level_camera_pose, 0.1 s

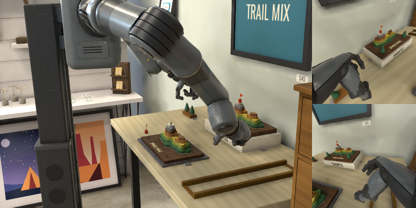R 222 446 1129, -23 74 63, 94 0 35, 64, tips 17 6 124, 27 87 125, 6 87 125, -13 41 66. L 135 454 1665, -1 93 -38, -99 -5 -9, 23, tips 17 -19 108, 26 -74 109, 6 -43 75, -13 -40 67. Base. Camera 566, -1 27 96, 100 3 0
R555612532477574563594500535064t500500500i500500500m500500500r500500500 L534614666499593462401495491023t500500500i500500500m500500500r500500500 B500500500

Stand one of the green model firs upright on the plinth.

L537614676493592460400494505023r500501499
